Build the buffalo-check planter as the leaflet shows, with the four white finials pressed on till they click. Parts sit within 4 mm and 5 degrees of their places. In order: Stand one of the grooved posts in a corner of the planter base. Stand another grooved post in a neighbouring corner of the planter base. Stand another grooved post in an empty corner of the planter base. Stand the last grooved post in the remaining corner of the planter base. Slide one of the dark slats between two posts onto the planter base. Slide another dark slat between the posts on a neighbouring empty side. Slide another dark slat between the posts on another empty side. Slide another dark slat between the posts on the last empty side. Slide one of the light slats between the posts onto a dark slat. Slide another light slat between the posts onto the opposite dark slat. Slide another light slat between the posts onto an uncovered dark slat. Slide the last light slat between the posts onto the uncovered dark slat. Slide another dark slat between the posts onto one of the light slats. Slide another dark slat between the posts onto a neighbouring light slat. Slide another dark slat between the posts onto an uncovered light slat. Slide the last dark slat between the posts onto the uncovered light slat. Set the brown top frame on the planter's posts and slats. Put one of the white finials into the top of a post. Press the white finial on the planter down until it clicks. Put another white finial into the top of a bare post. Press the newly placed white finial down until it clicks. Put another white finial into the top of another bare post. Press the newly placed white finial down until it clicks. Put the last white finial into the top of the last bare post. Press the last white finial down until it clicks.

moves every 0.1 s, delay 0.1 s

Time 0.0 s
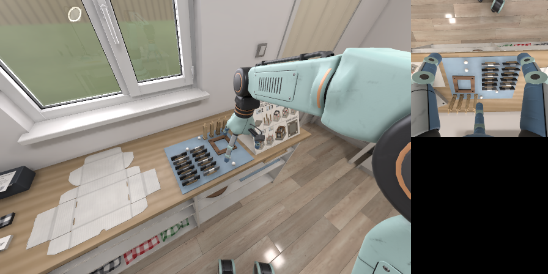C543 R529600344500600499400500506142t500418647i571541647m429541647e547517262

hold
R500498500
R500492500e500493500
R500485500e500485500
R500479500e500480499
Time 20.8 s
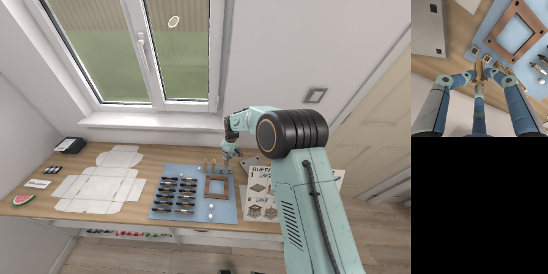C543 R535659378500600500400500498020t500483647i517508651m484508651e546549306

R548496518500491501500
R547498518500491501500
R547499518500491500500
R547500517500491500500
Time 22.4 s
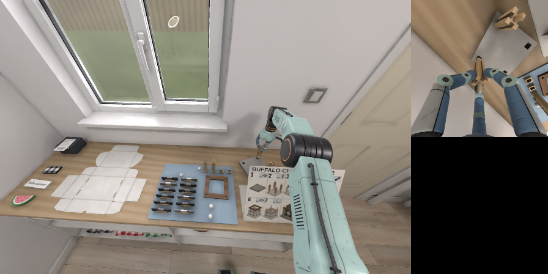C543 R588663398497600499407497464020t500483647i517508651m484508651e571578317

hold
R500503500
R501507500500501501500
R501509500
R501510501
R500511501
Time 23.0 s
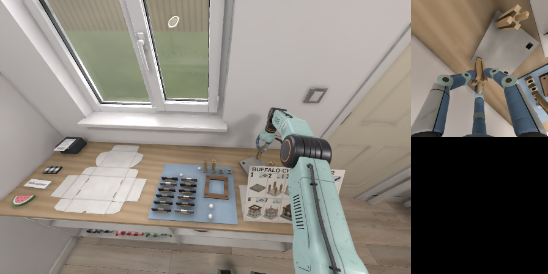C543 R589666398497600499406496465020t500483647i517508651m484508651e572580317

R500512500
R500511500
R500508500
hold
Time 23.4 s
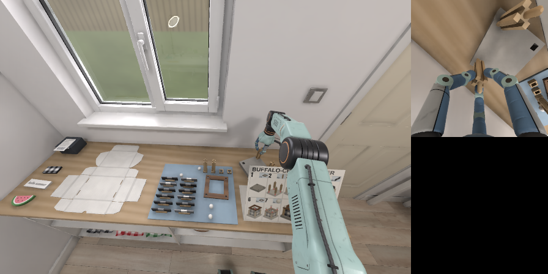C543 R589670399497600499406496465020t500483647i517508651m484508651e572583318

hold
hold
Rt500499500i491497497m509497497
Rt500499500i497499499m503499499
Ri501501500m499501500
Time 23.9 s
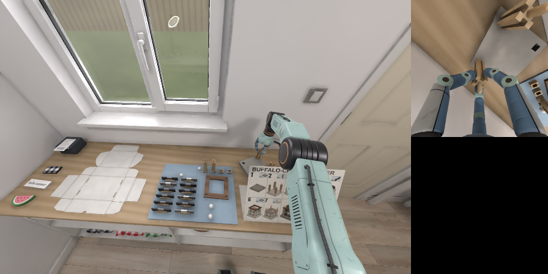C543 R589671399497600499406496465021t500482647i517508651m484508651e572582318

Rt500498500i503502500m497502500
Rt500496499i504503499m496503499
Rt500485500i514509496m487509496
Rt500490500i509507497m491506497
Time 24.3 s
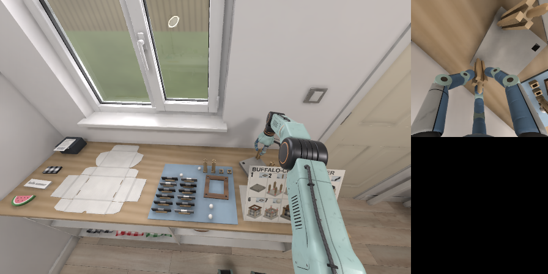C543 R589671399497600499406497465028t500479646i520510650m480510650e572582318

Rt500494500i505504497m495504497
Ri499501499m500500499
R500499500t500501500
R500490500m501499500
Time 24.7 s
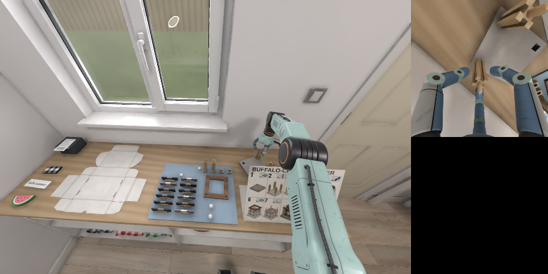C543 R589671399497600499406497465044t500471647i527515647m474515647e572582318

R499478500i499499500
R492464497500502500500
R482456494500505499500
R469459490500507499500
